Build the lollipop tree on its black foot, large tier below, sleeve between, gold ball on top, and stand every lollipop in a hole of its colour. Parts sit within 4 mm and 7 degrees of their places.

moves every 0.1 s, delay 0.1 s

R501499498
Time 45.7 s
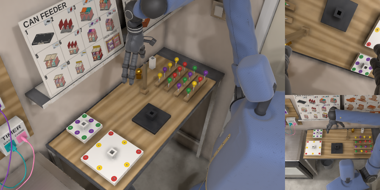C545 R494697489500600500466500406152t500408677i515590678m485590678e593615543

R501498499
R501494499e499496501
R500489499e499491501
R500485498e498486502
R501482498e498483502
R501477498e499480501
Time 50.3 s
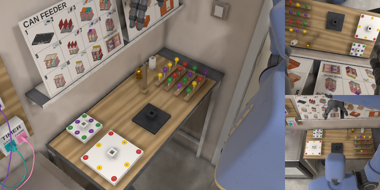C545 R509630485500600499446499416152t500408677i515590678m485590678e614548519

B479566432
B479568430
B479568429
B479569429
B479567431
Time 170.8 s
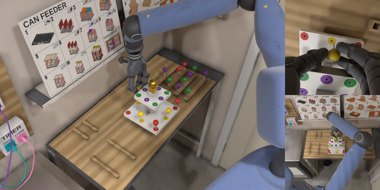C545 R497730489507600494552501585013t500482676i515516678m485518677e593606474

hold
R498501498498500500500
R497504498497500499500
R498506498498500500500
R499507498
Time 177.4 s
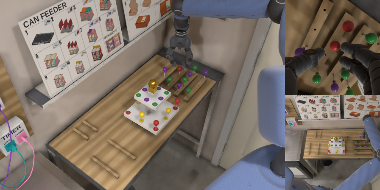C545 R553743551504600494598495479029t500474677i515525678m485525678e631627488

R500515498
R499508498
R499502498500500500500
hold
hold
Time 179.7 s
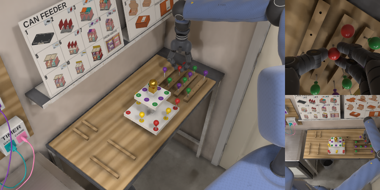C545 R554748552504600494597495476013t500481676i515517678m485516677e631630489

R499462497
R493462491500502500500
R482468481501505500500e491478492
R472477469501508500500e487477491
R466481462501510500500e487484494
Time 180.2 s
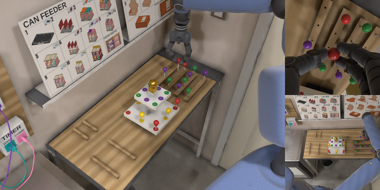C545 R549731547503600496596496472013t500481676i515517678m485515677e631620485

R464484460502510500500e489493497
R464485460502510500500e485489495
R464485460501511500500e480483491
R463484459501511500500e480485492
R464485459501511500500e481493496
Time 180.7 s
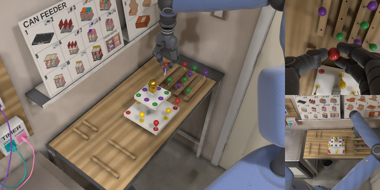C545 R530723526503600499588497453013t500481676i515517678m485515677e624610481

R463485460501511501500e479493495
R464485460501511500500e474483488
R464485459502510500500e471482487
R463484459502510500500e472489490
R464485459501510500500e471493491
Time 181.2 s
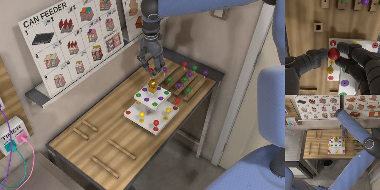C545 R510716505503600502577499437013t500481676i515517678m485515677e611601475

R464486460501511500500e467484483
R464486460502511500500e464483481
R464487459502511499500e465491485
R464492458501512499500e464497487
R467502461501512500500e464494483
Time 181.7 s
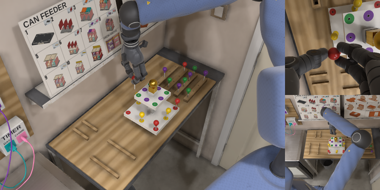C545 R491709485505600505563501422013t500481676i515517678m485515677e594594467

R475515466502510500500e469499487
R487528474501507500500e478512500
R497541483500503500500
R504542492
R505532497
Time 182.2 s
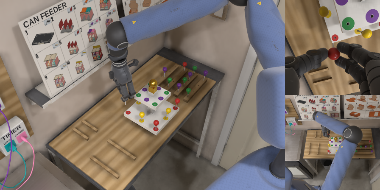C545 R482723471506600506552502414013t500481676i515517678m485515677e580596464

R504517499
hold
hold
R499499498
hold
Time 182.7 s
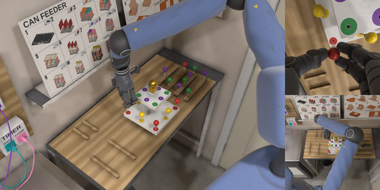C545 R484730471506600506552502415013t500481676i515517678m485515677e580602467

hold
hold
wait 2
R501502499501500500500
R502505499502500499500
R502506499
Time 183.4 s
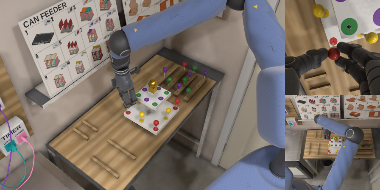C545 R484730471506600507552503415013t500481676i515517678m485515677e580602467

R500505499
R500505499
R500505499
hold
R499500498
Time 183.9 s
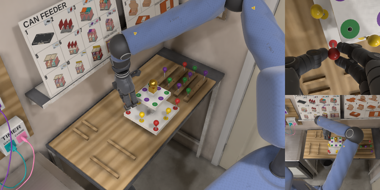C545 R485734471507599508552503415013t500481676i515517678m485515677e579604468

hold
hold
hold
hold
R500504499t500506498i500494498m500495499
R500509499t500501500i500499500m500499500
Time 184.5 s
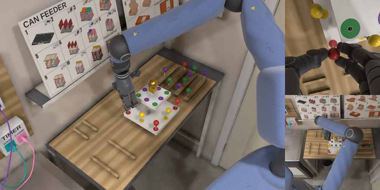C545 R485734471507599508552503415013t500481676i515517678m485515677e579604468

R500507499t500499500i500502500m500501500
R499502499t500498500i500503500m500503500
Rt500497500i500504500m500504500
Rt500494500i500506500m500507500
Rm500507500
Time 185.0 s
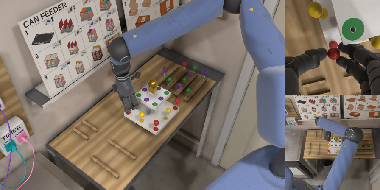C545 R485737471507599508552503415020t500477677i515521678m485519678e578606469

R500497499t500498500
R499489498m500502500e500494496
R498480497e501488493
R494475497
R489474498t500499500
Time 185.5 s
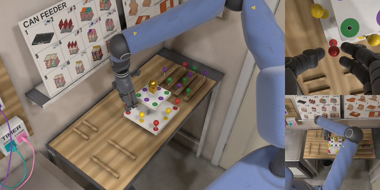C545 R484732471506599508552503415028t500474676i515525678m485525678e579603467

R486471501
R485468505
R492473509500496500500
R502482513499492500500
R515487522499488500500
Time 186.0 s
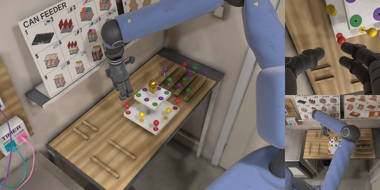C545 R479718474506600508555503417029t500473677i515525678m485525678e577596462

R524490530499484500500e522491503
R532493535498483500500e528491505
R535495537498483499500
R537499538499483499500
R536501537499483499500
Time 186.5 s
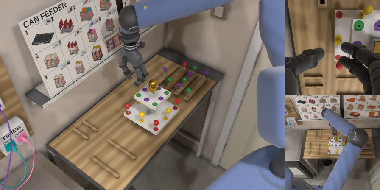C545 R494714492505600505577500436029t500473677i515525678m485525678e590591464

R537504537499483499500
R536506537499483499500e527509513
R536508537499483499500e528516517
R535510537499483499500e528521519
R535512536499483499500e526523519
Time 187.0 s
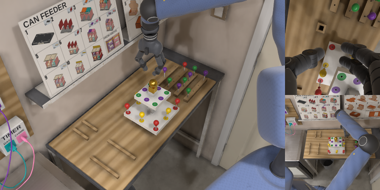C545 R514718512504600504593497464029t500473677i515525678m485525678e606593469

R535514536500483499500e522520515
R535514536500483499500e522522515
R535514535499483499500e519521514
R535514536500484499500e518522514
R535514536500484498500e516523513
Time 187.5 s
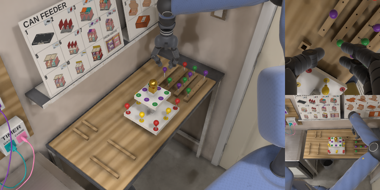C545 R534726532504600503600496495029t500473677i515525678m485525678e620603477

R535514535500483498500e512520510
R534513535500483498500e511520509
R534513535500483498500e511522510
R534514535500484498500
R529516529500486499500e506519508
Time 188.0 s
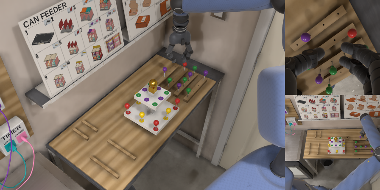C545 R553735552506600502596493526029t500473677i515525678m485525678e628613482

R522518522501489499500e508525510
R513521512501494499500e505526510
R505523503
R501521499
R500516498
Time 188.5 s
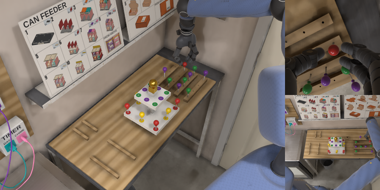C545 R562746560507600503592492538029t500473677i515525678m485525678e632623486

R500509498
hold
hold
hold
hold
hold
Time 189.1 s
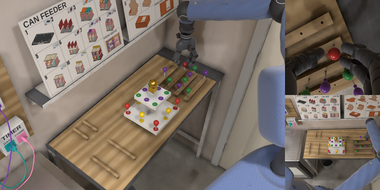C545 R562750560507600503592492538029t500473677i515525678m485525678e632626487

R499498498
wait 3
R500498499t500508500i500491500m500492500
Rt500502500i500498500m500499500
Rt500506498i500495498m500496499
Rt500505500i500494500m500495500
Rt500504500i500496500m500496500
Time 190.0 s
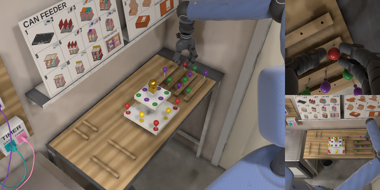C545 R562750560507600503592492538021t500478676i515521678m485521678e632626487

Rt500498501i500502501m500496501
R500498499t500502499i500498499m500499500
Rt500508497i500493497m500496498
Rt500511496i500491497m500495497
Rt500509497m500495498
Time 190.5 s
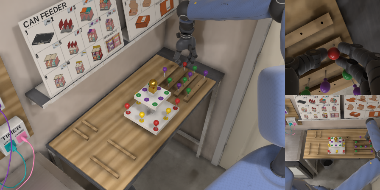C545 R562750560507600503592492538015t500480676i515519678m485517678e632626487

R499492498
R499481498
R498471497
R495467494
R487467485500501500500
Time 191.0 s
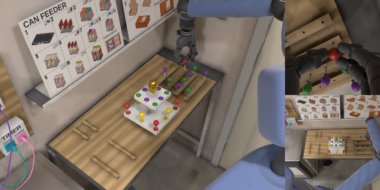C545 R562743560507600504592492538014t500481676i515518678m485517677e633622486

R475472473499502500500
R467476464498502499500
R463479460498502499500t500509497m500494498
R462482459498502499500t500510496i500491497m500493498
R463487458498502500500t500511496i500490497e478493497
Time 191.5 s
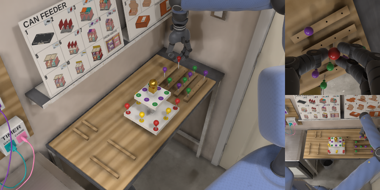C545 R549730546508600502593492535014t500481676i515518678m485517677e628614483

R462494457498502500500t500512495i500489496m500492497
R461499457498502500500
R461503457497503500500t500510496i500491497m500493497e470494495
R462504458497503500500t500508497i500492498m500495498e469492493
R462503457498502500500t500509496i500491497m500494498e471499496
